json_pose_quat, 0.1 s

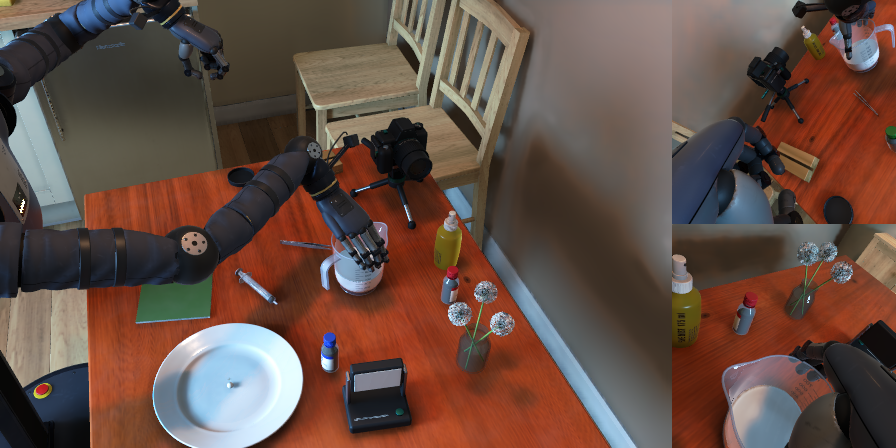R 717 -90 859, 19 8 -98, 40 -92 1, 96, tips 15 -20 119, 21 115 119, 4 110 124, -13 109 121, -28 107 100. L 490 291 1058, 0 0 -100, -91 42 0, 7, tips 18 -31 106, 18 -63 107, 6 -43 74, -10 -40 66, -21 -39 60. Base. Camera 407 -983 1782, 20 71 -68, 96 -28 -1
{"right": {"position": [0.717, -0.090, 0.859], "rotation": [0.018, -0.974, -0.201, -0.103], "gripper": 0.096, "thumb": [0.015, -0.020, 0.119], "index": [0.021, 0.115, 0.119], "middle": [0.004, 0.110, 0.124], "ring": [-0.013, 0.109, 0.121], "little": [-0.028, 0.107, 0.100]}, "left": {"position": [0.490, 0.291, 1.058], "rotation": [0.000, -0.536, 0.844, -0.001], "gripper": 0.007, "thumb": [0.018, -0.031, 0.106], "index": [0.018, -0.063, 0.107], "middle": [0.006, -0.043, 0.074], "ring": [-0.010, -0.040, 0.066], "little": [-0.021, -0.039, 0.060]}, "base": [0.000, 0.000, 0.000]}

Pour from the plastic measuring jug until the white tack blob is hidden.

{"right": {"position": [0.716, -0.089, 0.859], "rotation": [0.019, -0.974, -0.201, -0.103], "thumb": [0.015, -0.015, 0.122], "index": [0.021, 0.114, 0.120], "middle": [0.004, 0.110, 0.123], "ring": [-0.013, 0.103, 0.121], "little": [-0.028, 0.102, 0.104]}, "left": {"middle": [0.006, -0.043, 0.073]}, "base": [0.000, 0.000, 0.001]}
